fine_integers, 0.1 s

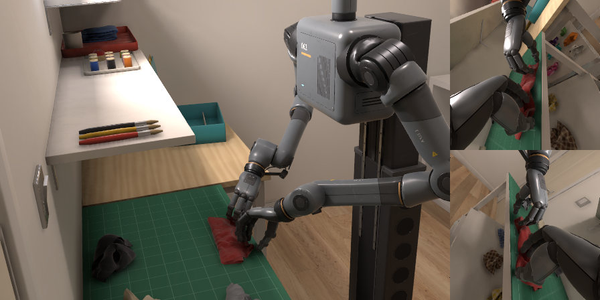R 335 -82 806, 41 1 -91, 48 85 22, 32, tips 17 23 124, 26 71 125, 6 71 125, -15 72 121. L 345 60 808, 42 -2 -91, -43 88 -22, 32, tips 16 -22 124, 26 -71 125, 6 -71 125, -15 -71 121. Base. Camera 732 1206 1581, -25 -89 -38, -95 29 -6
33517,-8233,80613,7487,26329,1717,3159,1677,2288,12358,2569,7086,12490,560,7106,12467,-1477,7154,12134,34497,5972,80779,-6737,26416,-1756,3211,1635,-2232,12361,2571,-7118,12521,560,-7069,12478,-1474,-7110,12106,0,0,0

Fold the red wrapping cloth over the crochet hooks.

32687,-8591,80605,7484,26326,1709,3526,1683,2158,12360,2561,7197,12488,560,7217,12465,-1474,7317,12134,33753,6372,80772,-6730,26408,-1755,3537,1638,-2069,12362,2568,-7280,12520,560,-7246,12477,-1472,-7288,12105,4,0,-5
